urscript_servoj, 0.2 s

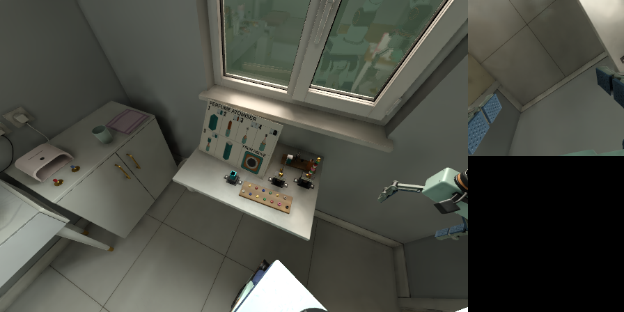R joints 1 21 -5 111 2 48 -7, 474 -36 280, 0 0 -100, 0 100 0, 138. Torso joints 388. Base. Camera -28 190 798, 43 45 -78, 72 -69 0
servoj([0.0112, 0.3672, -0.0834, 1.9299, 0.0399, 0.8460, -0.1155])
rq_move(0)
set_torso([0.388])
set_base([0.000, 0.000, 0.0000])

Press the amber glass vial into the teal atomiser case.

sync()
